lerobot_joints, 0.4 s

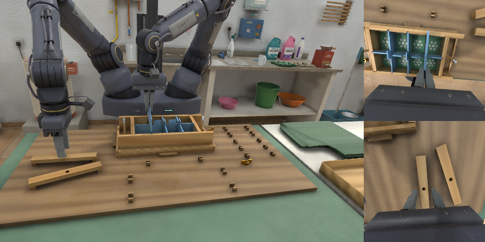R joints 18 37 10 93 -34 51 -79, 497 -304 63, 0 0 -100, 100 1 0, 36. L joints -22 42 26 102 -36 61 69, 373 -45 139, 0 0 -100, 1 -100 0, 3. Torso joints 538. Base. Camera 1114 -108 452, -87 22 -43, 21 98 7
{"right_j1.pos": 17.9, "right_j2.pos": 37.1, "right_j3.pos": 10.1, "right_j4.pos": 93.1, "right_j5.pos": -33.8, "right_j6.pos": 51.3, "right_j7.pos": -78.8, "right_grip.pos": 33, "left_j1.pos": -22.2, "left_j2.pos": 41.7, "left_j3.pos": 25.7, "left_j4.pos": 101.5, "left_j5.pos": -36.4, "left_j6.pos": 60.7, "left_j7.pos": 68.5, "left_grip.pos": 3, "t1.pos": 538.0, "forward.pos": 0.0, "left.pos": 0.0, "turn_left.pos": 0.0}

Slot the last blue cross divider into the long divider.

{"right_j1.pos": 17.9, "right_j2.pos": 37.1, "right_j3.pos": 10.1, "right_j4.pos": 93.1, "right_j5.pos": -33.8, "right_j6.pos": 51.3, "right_j7.pos": -78.8, "right_grip.pos": 33, "left_j1.pos": -22.1, "left_j2.pos": 42.2, "left_j3.pos": 25.2, "left_j4.pos": 102.4, "left_j5.pos": -37.0, "left_j6.pos": 59.3, "left_j7.pos": 68.9, "left_grip.pos": 0, "t1.pos": 538.0, "forward.pos": 0.0, "left.pos": 0.1, "turn_left.pos": 0.0}
